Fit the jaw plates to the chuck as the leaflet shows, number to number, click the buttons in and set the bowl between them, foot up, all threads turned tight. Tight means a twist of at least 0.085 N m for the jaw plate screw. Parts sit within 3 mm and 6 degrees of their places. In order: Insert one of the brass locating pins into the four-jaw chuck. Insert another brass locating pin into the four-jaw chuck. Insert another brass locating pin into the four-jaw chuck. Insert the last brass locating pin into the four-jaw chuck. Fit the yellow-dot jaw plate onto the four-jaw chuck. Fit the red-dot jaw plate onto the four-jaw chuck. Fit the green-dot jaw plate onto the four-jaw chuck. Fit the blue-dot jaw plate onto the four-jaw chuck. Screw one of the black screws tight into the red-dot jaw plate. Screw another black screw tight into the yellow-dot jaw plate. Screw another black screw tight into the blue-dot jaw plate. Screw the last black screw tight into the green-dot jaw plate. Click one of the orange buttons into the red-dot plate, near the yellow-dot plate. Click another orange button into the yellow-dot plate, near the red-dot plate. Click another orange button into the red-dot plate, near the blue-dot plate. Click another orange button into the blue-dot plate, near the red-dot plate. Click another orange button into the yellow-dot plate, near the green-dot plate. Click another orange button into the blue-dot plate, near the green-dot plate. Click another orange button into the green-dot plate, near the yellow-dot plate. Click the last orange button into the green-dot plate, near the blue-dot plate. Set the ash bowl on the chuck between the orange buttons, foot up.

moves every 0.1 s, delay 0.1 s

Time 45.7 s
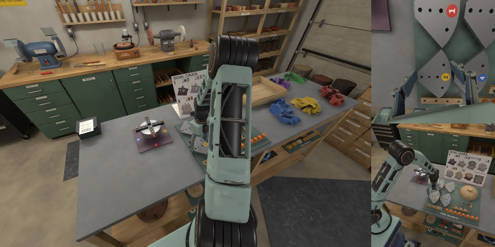C543 R518671389500600500573500568099e523531335

hold
R500491499
R500478499
R498461501
R493451503
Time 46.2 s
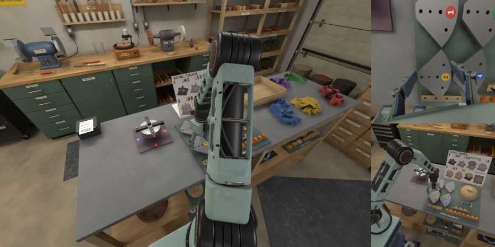C543 R518667389500600500573500568099e523529332

R476457513500501500500
R459468523
R449480528
R447485530500501500500
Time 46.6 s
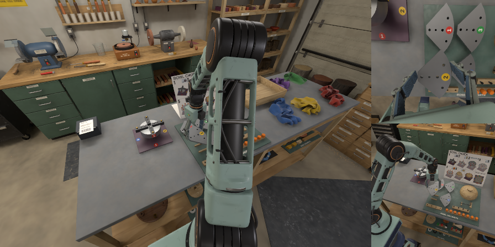C543 R508650394500600500574500567099e518523327

R447492530
R447496530
R445499530501501500500
R446499530
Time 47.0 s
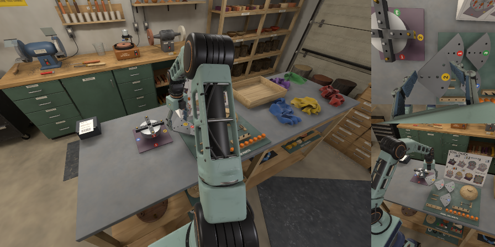C543 R485646408500600499575500566099e507531335

R448499529501501500500
R454499527
R464499521501501501500
R476499514
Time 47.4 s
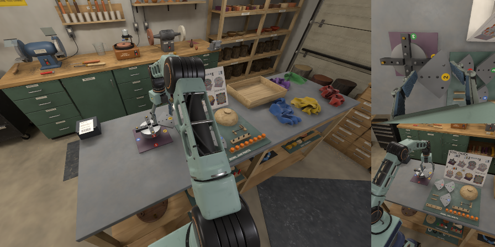C543 R465646419501600499576500565099e495546343

R489498506
hold
R501499500
hold
